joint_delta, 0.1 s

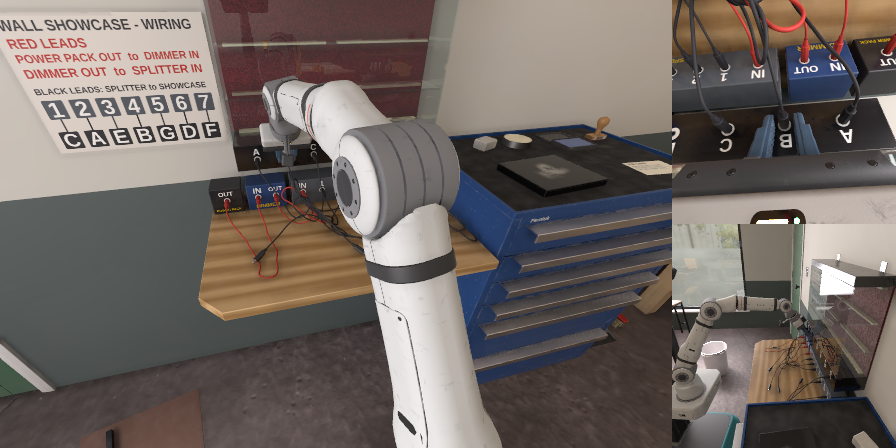R joints -17 25 72 -9 45 14, 749 188 164, 62 8 -78, -12 99 0, 23. Torso joints 283. Base. Camera 11 140 480, 80 -9 -59, -11 -99 0

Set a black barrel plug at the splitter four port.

R499472517509509485500 B500500500
